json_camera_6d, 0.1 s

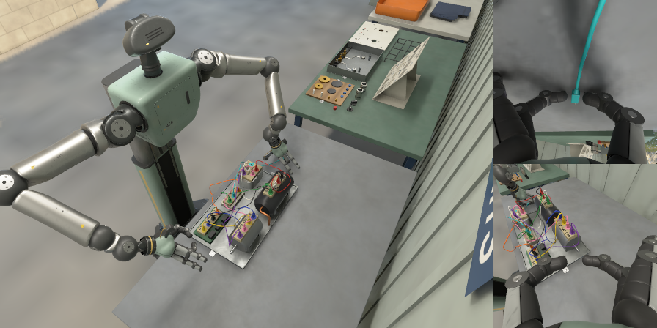R -184 265 1100, 79 3 61, 45 64 -63, 21, tips 0 -20 129, 23 101 131, 0 18 130, -23 101 131. L 202 -28 1678, 37 49 79, -49 -62 61, 21, tips 0 20 129, 23 -103 129, 0 -18 131, -23 -103 129. Base. Camera 1247, -4 -66 -75
{"right": {"position": [-0.184, 0.265, 1.100], "rotation": [0.406, -0.770, -0.492, 0.451, 0.637, -0.625], "gripper": 0.021, "thumb": [0.000, -0.020, 0.129], "index": [0.023, 0.101, 0.131], "middle": [0.000, 0.018, 0.130], "ring": [-0.023, 0.101, 0.131]}, "left": {"position": [0.202, -0.028, 1.678], "rotation": [-0.789, 0.615, -0.006, -0.488, -0.620, 0.614], "gripper": 0.021, "thumb": [0.000, 0.020, 0.129], "index": [0.023, -0.103, 0.129], "middle": [0.000, -0.018, 0.131], "ring": [-0.023, -0.103, 0.129]}, "base": [0.000, 0.000, 0.000]}

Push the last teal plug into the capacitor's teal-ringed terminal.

{"right": {"position": [-0.184, 0.265, 1.100], "rotation": [0.406, -0.770, -0.491, 0.451, 0.637, -0.626], "gripper": 0.021, "thumb": [0.000, -0.020, 0.129], "index": [0.023, 0.103, 0.129], "middle": [0.000, 0.019, 0.130], "ring": [-0.023, 0.103, 0.128]}, "left": {"position": [0.202, -0.027, 1.679], "rotation": [-0.789, 0.614, -0.007, -0.488, -0.619, 0.615], "gripper": 0.021, "thumb": [0.000, 0.020, 0.129], "index": [0.023, -0.102, 0.129], "middle": [0.000, -0.019, 0.131], "ring": [-0.023, -0.102, 0.130]}, "base": [0.000, 0.000, 0.000]}
